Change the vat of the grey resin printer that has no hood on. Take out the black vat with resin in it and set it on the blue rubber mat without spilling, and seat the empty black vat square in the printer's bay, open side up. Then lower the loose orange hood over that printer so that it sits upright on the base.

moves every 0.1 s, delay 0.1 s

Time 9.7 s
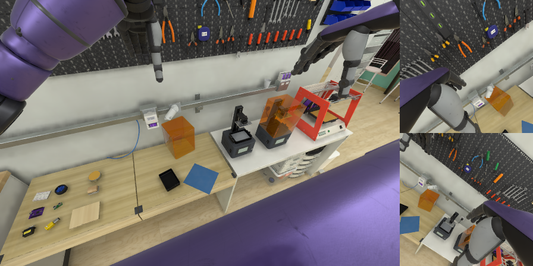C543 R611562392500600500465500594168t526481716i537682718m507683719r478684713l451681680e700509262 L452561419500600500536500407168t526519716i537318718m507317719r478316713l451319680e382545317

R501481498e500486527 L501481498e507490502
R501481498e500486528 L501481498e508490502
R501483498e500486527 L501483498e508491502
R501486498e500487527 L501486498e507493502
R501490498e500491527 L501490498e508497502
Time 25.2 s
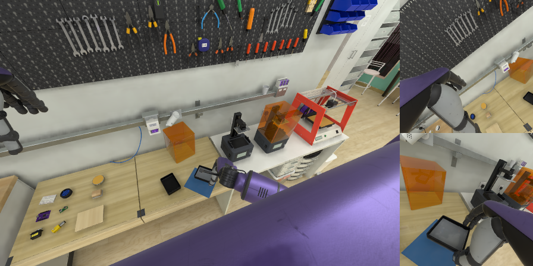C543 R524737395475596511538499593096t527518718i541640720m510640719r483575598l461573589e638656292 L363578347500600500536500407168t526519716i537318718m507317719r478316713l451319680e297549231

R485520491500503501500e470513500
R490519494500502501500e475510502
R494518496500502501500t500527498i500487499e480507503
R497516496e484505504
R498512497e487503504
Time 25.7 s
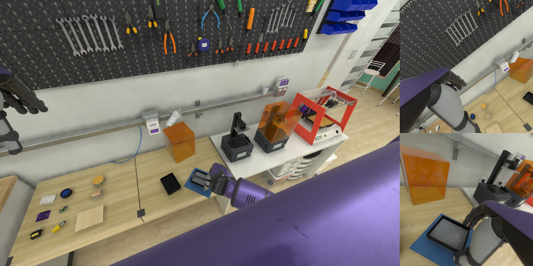C543 R517748393475596512543500590096t527518718i542640720m510640719r483575598l461573589e627662288 L363578347500600500536500407168t526519716i537318718m507317719r478316713l451319680e297549231

R500509498e489502505
R501507498e490502506
R501505499e491502507
R501503499e491502507
R501501499e491502507
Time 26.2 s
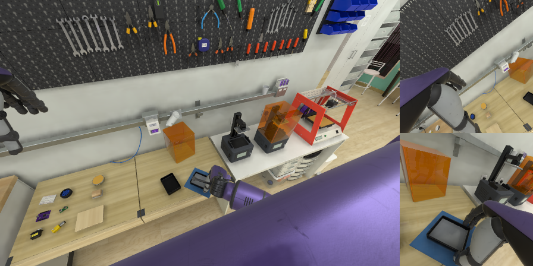C543 R517754392475596512543500590096t526518718i542640720m510640719r483575598l461573589e625663288 L363578347500600500535500407168t526519716i537318718m507317719r478316713l451319680e296549231

Re491501507
hold
hold
R500500499
hold
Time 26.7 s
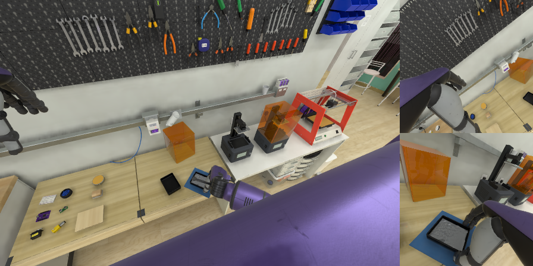C543 R517754392475596512543500590096t526518718i542640720m510640720r483575598l461573589e625663287 L363578347500600500536500407168t526519716i537318718m507317719r478316713l451319680e296549231

hold
hold
hold
hold
hold
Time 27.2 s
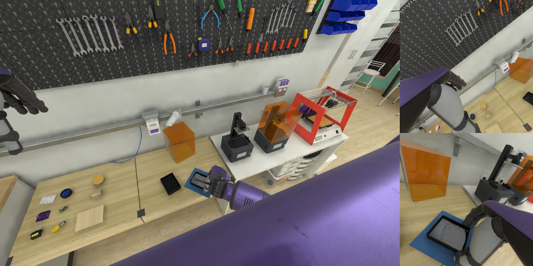C543 R517754392475596512543500590096t526518718i542640720m510640720r483575598l461573589e625663287 L363578347500600500536500407168t526519716i537318718m507317719r478316713l451319680e296549231

hold
hold
hold
Rt502527497
hold
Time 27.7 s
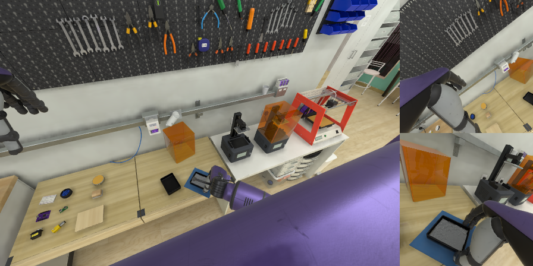C543 R517754392475596512543500590096t526518718i542640720m510640720r483575598l461573589e625663287 L363578347500600500536500407168t526519716i537318718m507317719r478316713l451319680e296549231

hold
hold
hold
hold
hold
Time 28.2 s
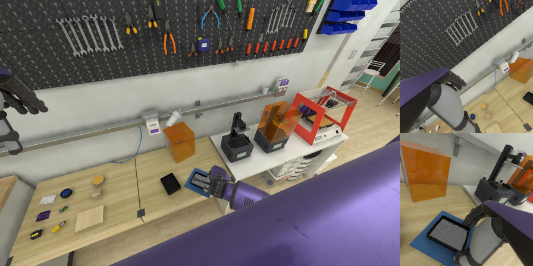C543 R517754392475596512543500590096t526518718i542640720m510640720r483575598l461573589e625663287 L363578347500600500535500407168t526519716i537318718m507317719r478316713l451319680e296549231

hold
hold
hold
hold
R501499499500500499500t502519499i499491499m500491498
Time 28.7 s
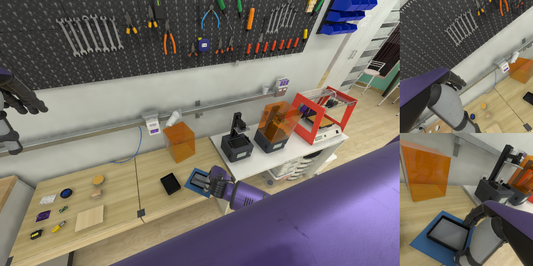C543 R517754392475596512543500590096t526518718i542640720m510640720r483575598l461573589e625663287 L363578347500600500536500407168t526519716i537318718m507317719r478316713l451319680e296549231

Rt501505500i500497500m500497500
R501499499500500500500t500499500i500501500m500501500
Rt500498500i500502500m500502500
Rt500498500i500504500m500504500
Rt500497500i500505500m500505500r500500501l500500501
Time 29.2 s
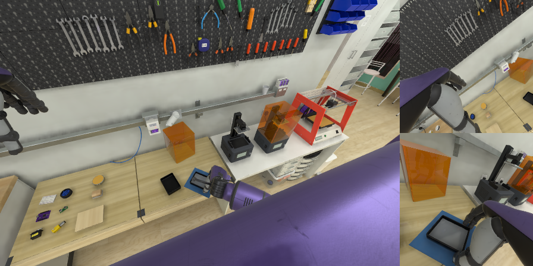C543 R517754393475596512543500590101t526515718i542642720m511642720r483575598l461573589e625663287 L363578347500600500535500407168t526519716i537318718m507317719r478316713l451319680e296549231

Rt500491500i500511500m500511500r500500505l500499503
Rt500494500r500495510l502496509
Rt500499500r500498506l503495508
Rr500495507l502498508
Rt500502500r500497506l500501505
